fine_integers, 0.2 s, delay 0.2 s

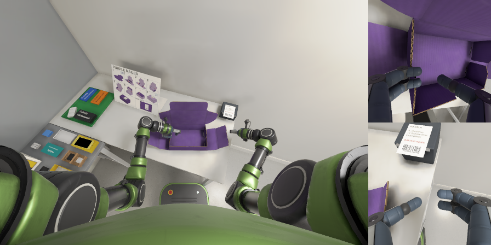R 505 -374 89, 58 -2 -82, -2 -100 1, 27, tips 0 -22 129, 12 21 130, -12 21 131. L 475 67 79, 7 -39 -92, -4 -92 39, 26, tips 0 22 129, 12 -22 131, -12 -21 131. Base. Head 0 60. Camera 97 -1 906, 50 0 -87, 0 -100 0
50518,-37369,8949,29779,-193,9451,2659,0,-2230,12910,1151,2149,13048,-1152,2129,13103,47481,6729,7853,27407,-295,1048,2640,0,2200,12908,1152,-2166,13081,-1151,-2133,13079,0,0,0,-16,10457

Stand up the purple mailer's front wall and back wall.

50296,-38161,6265,29721,-282,9274,2650,0,-2241,12917,1152,2189,13069,-1152,2158,13102,47338,6655,7199,27290,-305,1007,3144,0,2220,12895,1151,-2365,13181,-1151,-2963,13474,7,-1,-2,-20,10456
